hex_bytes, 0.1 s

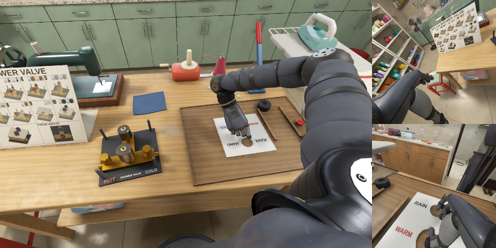R 243 559 434, 46 89 7, 15 0 -99, 29, tips 16 17 107, 16 77 108, 6 44 74, -10 40 66, -21 39 60. L -524 283 -102, 0 100 0, 65 0 -76, 96, tips 15 12 123, 21 -106 124, 4 -106 125, -13 -107 122, -28 -104 102. Base. Head -30 50. Camera 596, 0 77 64, 100 0 0

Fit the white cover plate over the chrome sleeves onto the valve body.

7E2806838800800800B36800800800800800800800800800800800800800800800800800800800800800000800800800800800800800800800800800800800800800800800800800800
